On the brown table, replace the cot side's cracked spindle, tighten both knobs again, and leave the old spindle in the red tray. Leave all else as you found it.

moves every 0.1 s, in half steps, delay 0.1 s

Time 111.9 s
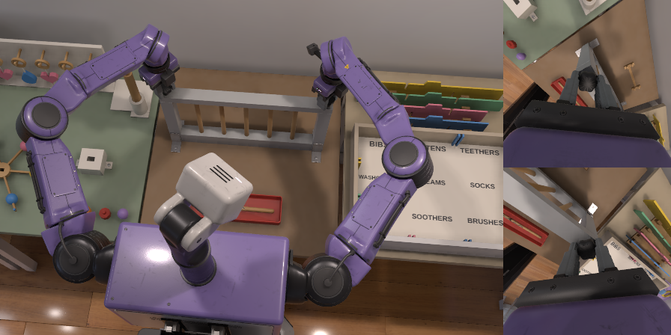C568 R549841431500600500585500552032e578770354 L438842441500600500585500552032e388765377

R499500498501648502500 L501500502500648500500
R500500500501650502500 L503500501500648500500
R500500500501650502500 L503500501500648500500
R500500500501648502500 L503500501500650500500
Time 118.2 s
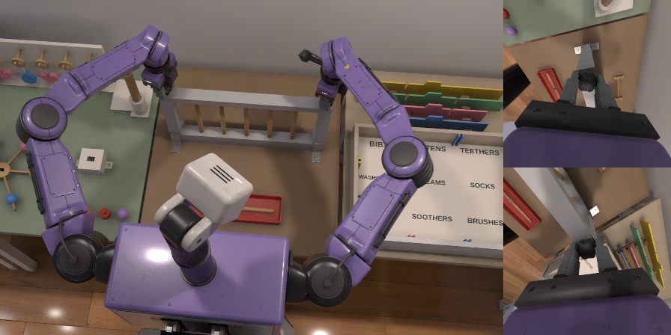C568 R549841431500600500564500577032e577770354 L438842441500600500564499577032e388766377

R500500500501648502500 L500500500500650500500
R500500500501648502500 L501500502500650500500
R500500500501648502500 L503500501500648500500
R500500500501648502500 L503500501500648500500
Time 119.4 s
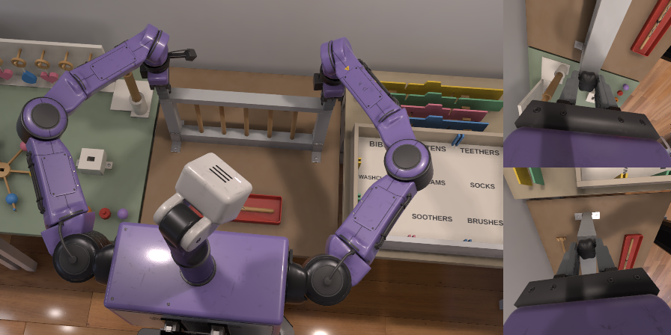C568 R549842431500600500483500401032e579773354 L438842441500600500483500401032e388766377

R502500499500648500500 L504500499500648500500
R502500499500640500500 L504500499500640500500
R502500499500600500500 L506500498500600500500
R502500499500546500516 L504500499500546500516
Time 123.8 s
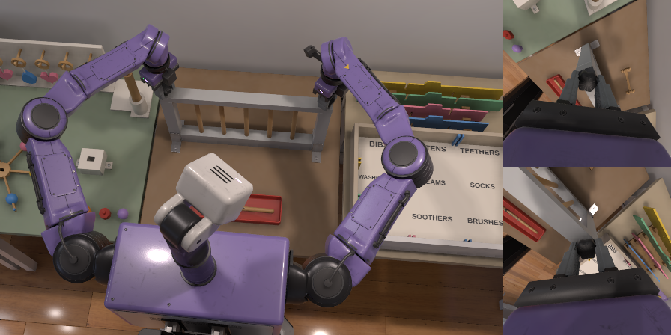C568 R549842431500600500579501561032e577770354 L438842441500600500579500561032e388766377

R500500500500648500500 L503500501499648498500
R500500500500648500500 L503500501499648498500
R500500500500648500500 L503500501499648498500
R500500500500648500500 L503500501499648498500
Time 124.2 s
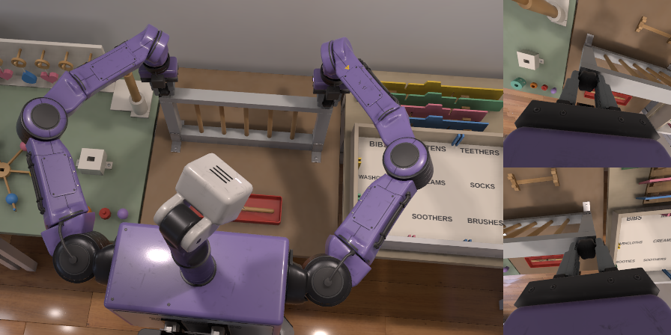C568 R549842431499600500598501479032e578771354 L438842441500600500598500479032e388766377

R502500499500650500500 L503500501499648498500
R502500499500650500500 L503500501499648498500
R502500499500648500500 L504500501499648498500
R502500499500648500500 L504500501499648498500
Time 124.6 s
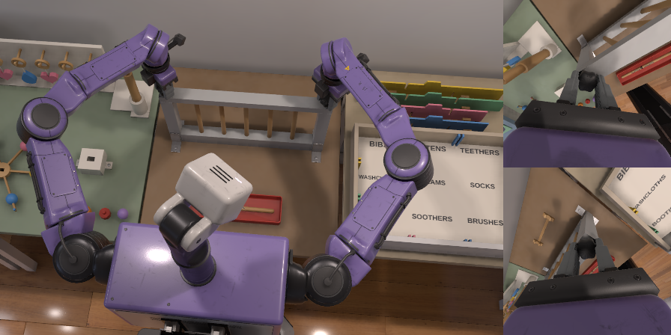C568 R549842431500600500546501411032e579772354 L438842441500600499547500412032e388766377

R502500499500648500500 L504500501499650498500
R502500499500648500500 L504500499499650498500
R502500499500648500500 L504500499499650498500
R502500499500648500500 L504500499499648498500
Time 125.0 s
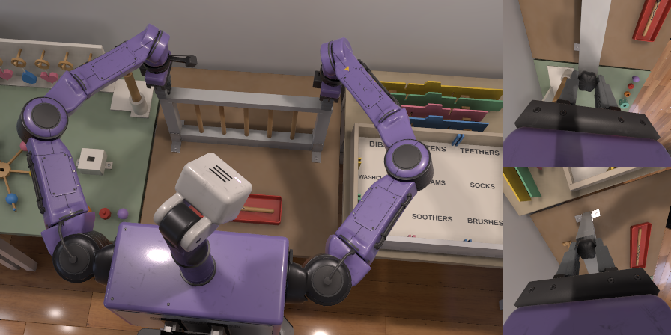C568 R549842431500600501462501408032e579773354 L438842441499600500462500408032e388766377

R502500499500640500500 L504500499497640499500
R502500499500600500500 L504500499497600499500
R502500499500546500516 L504500499497546499516
R502500499500470500500 L504500499498468501500
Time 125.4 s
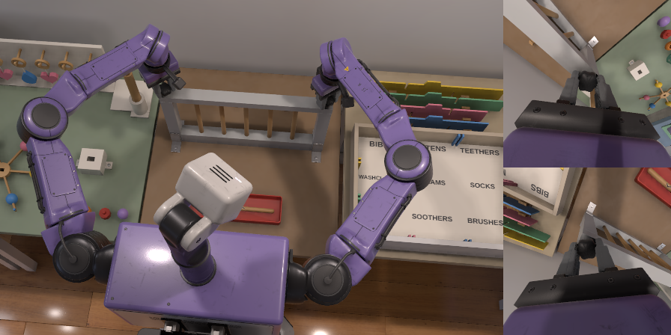C568 R549842431500600500410501457032e579774354 L438842442500600500410500457032e388766377

R502500499500408500500 L502500499498408501500
R500500500500370500500 L501500497498368501500
R499500498500356500500 L499500498500356500500
R497498499500352500500 L499500498500352500500
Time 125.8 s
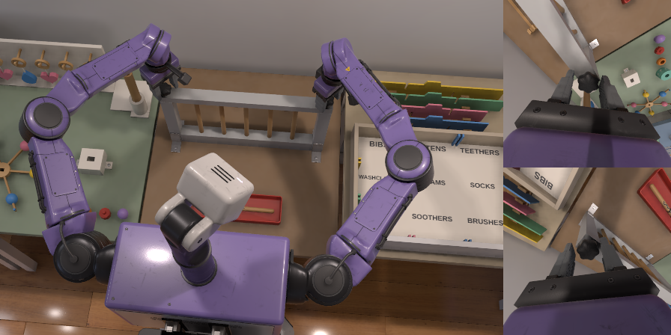C568 R549842431500600500441500419048e579773354 L438842441500600499442499419048e388767378

R498498501500352500500 L500500500500352500500
R500498500500352500500 L500498500500352500500
R500500500500352500500 L500498500500352500500e502494499
R500500500500352500500 L500500500500352500500
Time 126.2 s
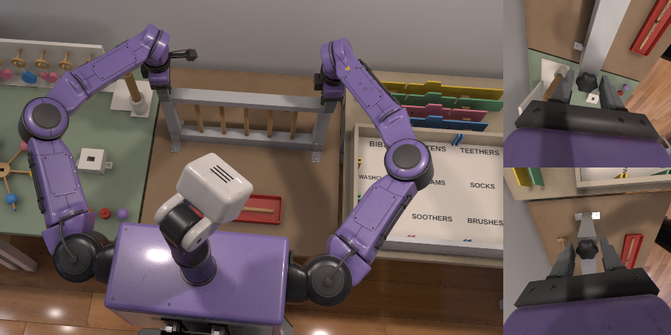C568 R549842431500600500524500403048e578772354 L438842441500600499525499403048e388767377

R500500500502352499500 L499500498500352500500
R502500499502352499500 L500500500498352501500
R500500500500352500500 L500500500498352501500
R500500500500352500500 L500500500498352501500
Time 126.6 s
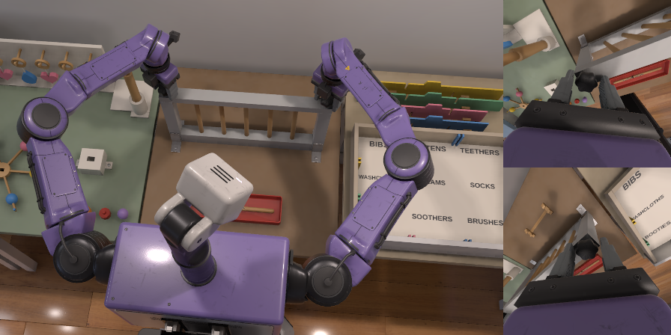C568 R549842431500600501590501456048e578771354 L438842441501600499590498457048e388766377

R500500500500352500500 L500500500501352502500
R500500500500352500500 L500500500501352502500
R499498498500352500500 L500498500501352502500
R499498498500352500500 L500498500500352500500
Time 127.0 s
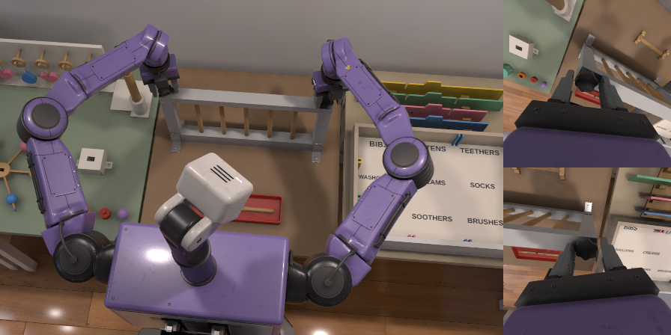C568 R549842431499600500591500541048e577770354 L438842441501600500591499541048e388766377

R500500500500352500500 L500498500498352501500
R500500500500352500500 L500500500498352501500
R500500500500352500500 L500500500498352501500
R500500500500352500500 L500500500500352500500
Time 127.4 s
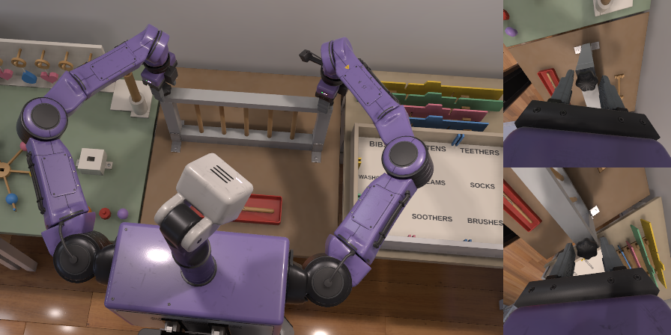C568 R549842431500600500527500596048e577769354 L438842441501600500527500596048e388766377

R500500500500352500500 L500500500500352500500
R500498500500352500500 L499500498500352500500
R500498500500360500500 L499500498498360501500
R500500500500400500500 L499500498498400501500
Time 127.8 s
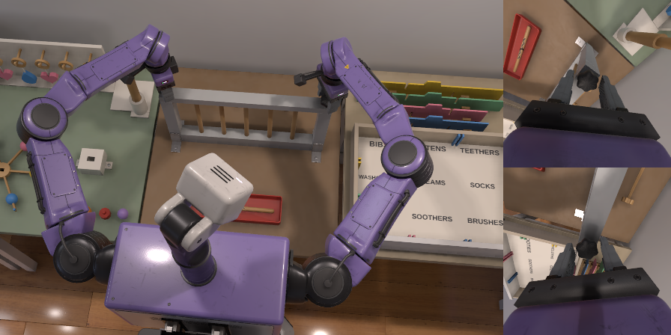C568 R549842431500600500444500583048e577769354 L438842441500600500444500583048e388766377

R500502500500454500472 L500500500500454500472
R500500500500532500500 L500500500500532500500
R501500497500594500500 L500500500500594500500
R501500497500632500500 L501500497500634500500
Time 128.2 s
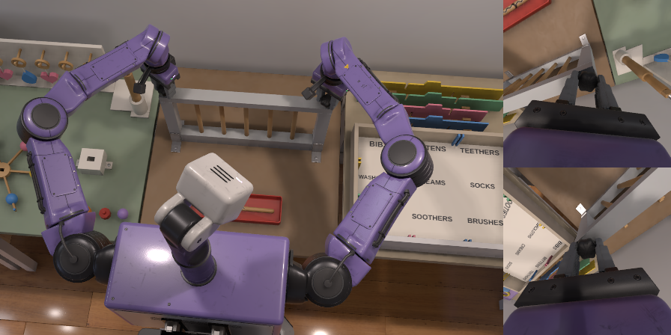C568 R549842431500600500429500570032e577769354 L438842442500600500429500570032e388766377

R499500498500646500500 L501500497500646500500
R499500498500650500500 L500500500500650500500
R499500498500650500500 L500500500500650500500
R500500500500650500500 L500500500499650498500
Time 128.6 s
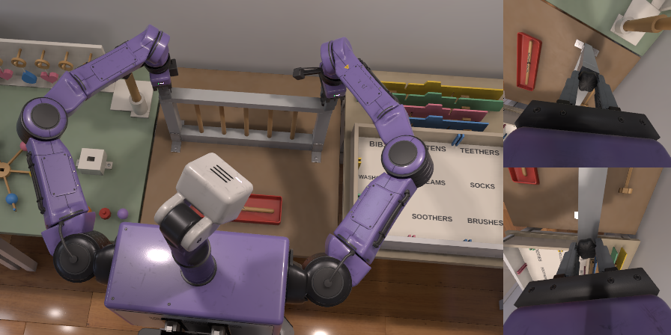C568 R549842431500600500506500600032e577769354 L438842441500600500505500600032e388766377

R500500500500650500500 L500500500499650498500
R500500500500650500500e506510498 L500500500501650497500
R500500500500650500500 L501500502501650497500
R500500500500650500500 L501500502499650498500
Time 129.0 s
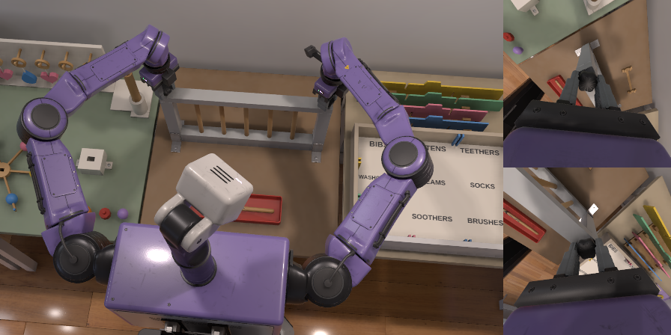C568 R549842431500600500581500559032e578771354 L438842441500600500581500559032e388766377

R500500500500652500500 L503500501499650498500
R501500502500652500500 L503500501499650498500
R501500502500650500500 L503500501499650498500
R501500502500650500500 L503500501499652496500
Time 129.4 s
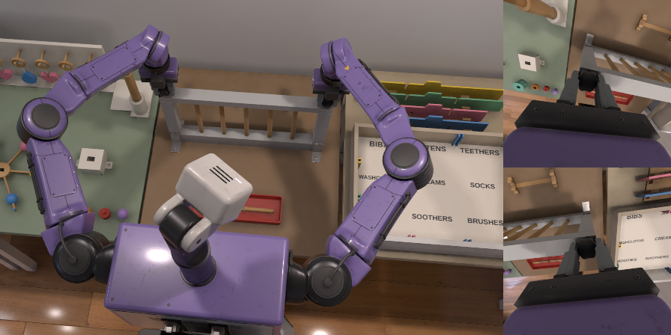C568 R549842431500600500597500475032e578772354 L438842441500600500597500476032e388766377

R503500501500650500500 L503500501499652496500
R503500501502650499500 L504500501499650496500
R503500501502646499500 L504500501499646498500
R503500501502624499500 L504500501497624499500
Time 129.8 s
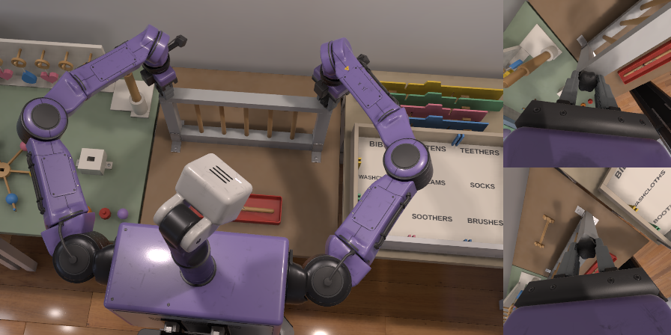C568 R549842431500600500542500409032e578772354 L438842441500600500542500409032e388766377

R503500501502600499500 L504500501497600499500
R502500499502580499500 L504500499497580499500
R502500499500574500500 L504500499497574499500
R502500499502572499500 L504500499497572499500
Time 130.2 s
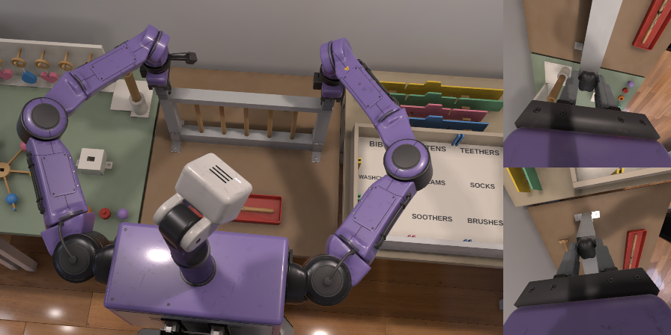C568 R549842431500600500484500401032e579773354 L438842441500600500484500401032e388766377

R502500499500572500500 L504500499497572499500
R502500499500572500500 L504500499497572499500
R502500499500574500500 L504500499497574499500
R502500499500576500500 L504500499498576501500
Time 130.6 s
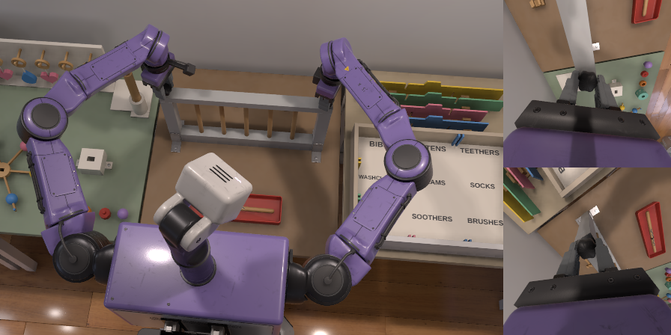C568 R549842431500600500447500415032e579774354 L438842441500600500447500415032e388767377

R502500499500572500500 L504500499500574500500
R502500499500554500500 L504500499500556500500
hold
R502500499500518500500
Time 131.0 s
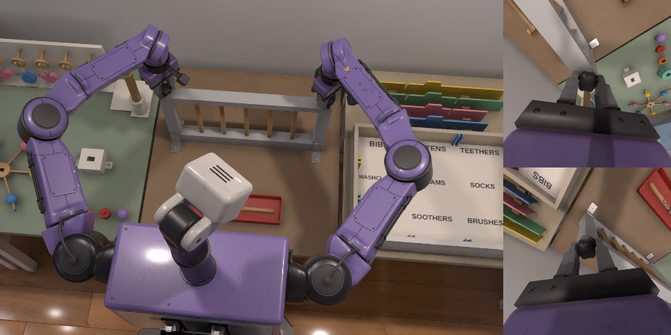C568 R549842431500600500422500437032e579774354 L438842441500600500422499437032e388767377

hold
hold
R502500499500510500522 L504500499500510500522
hold
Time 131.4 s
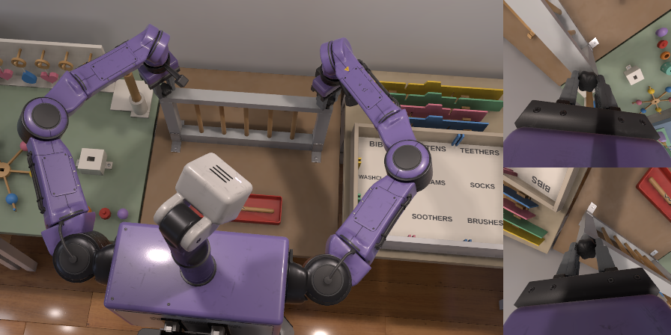C568 R549842431500600500421500439032e579774354 L438842441500600500421500439035e388767377

hold
L499498498
R499496498 L497496499
R499484498 L497484499
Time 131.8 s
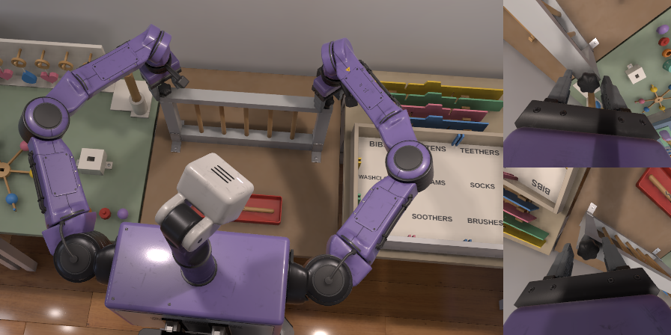C568 R549842431500600500419500442054e579774354 L439842441500600500419499442054e388766378

R497468499 L497468499
R501444496502496499500 L501444496501496497500
R500428487507488496505 L500428487505488496505
R499430466516470490500 L497432467515470493500
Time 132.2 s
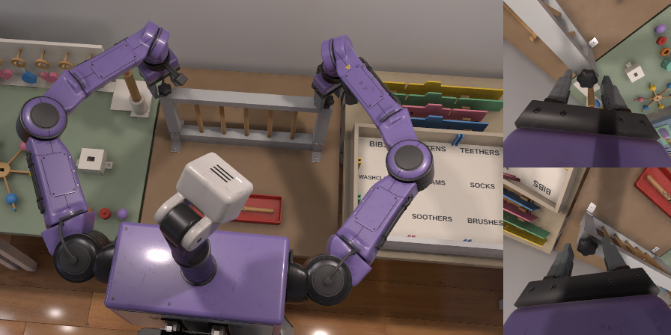C568 R549836431500600501419501441054e580770352 L438836441500600500419500441054e387763376

R498444444525450485506 L496446444525450487508
R496462425534434482500 L494462424534432482500
R495472415538426481504 L494470413537424479504
R490478415540424480500 L494476413537424479500
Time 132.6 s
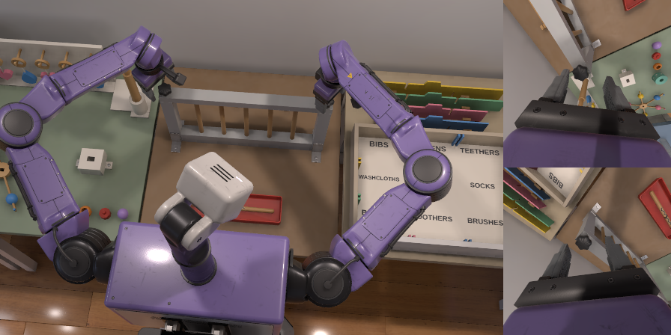C568 R549828424505599514436514425064e587766343 L437828434504599513436513424064e376759369

R490480419536428482500 L496480419535428480500
R490486438528442484500 L498486437528442484500
R494490456520458489500 L497490454520458489500
R494494477511476494500 L498496475511476494500
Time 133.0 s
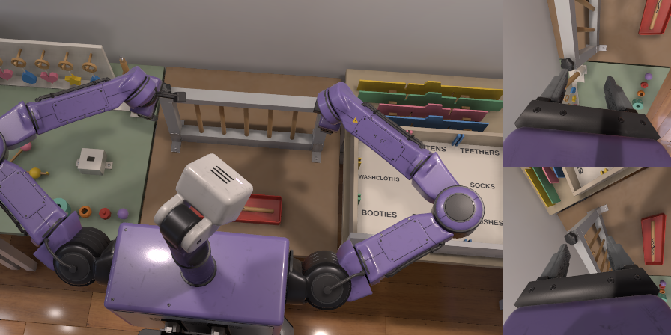C568 R547824409505592540477540411068e600770323 L436824419505592538477538410068e362758356

R497500491503490497500 L497500491503490497503
hold
hold
R500500500
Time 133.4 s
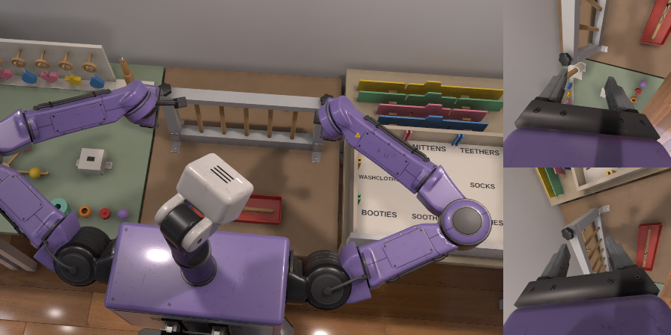C568 R547823407504590543484543411068e601770321 L436823417504591541485541410071e361758355

hold
hold
hold
hold
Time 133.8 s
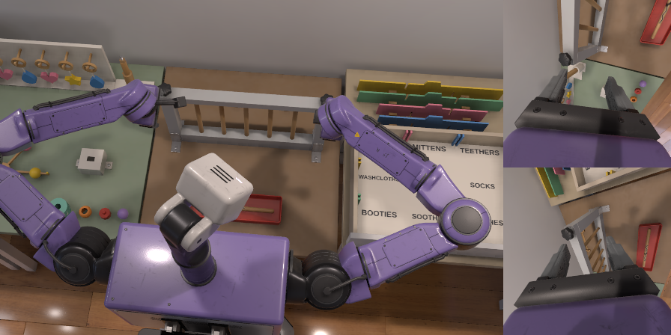C568 R547823407504590542484543411068e601770321 L436823417504591541484541410071e361758356

hold
hold
hold
hold
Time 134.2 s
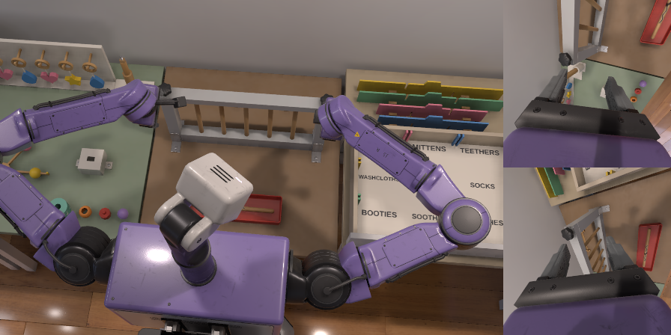C568 R547823407504590542484543411068e601770321 L436823417504591541484541410071e361758356

hold
hold
hold
hold
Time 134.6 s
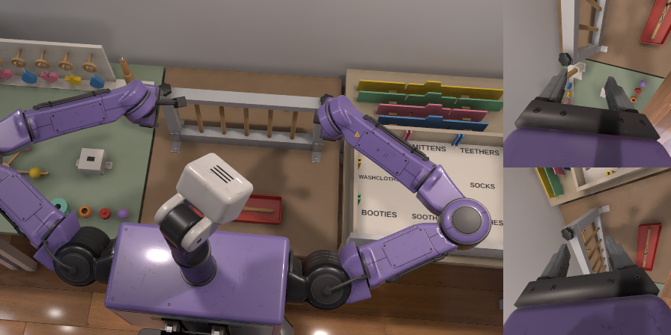C568 R547823407504590542484543411068e601770321 L436823417504591541484541410071e361758356

done
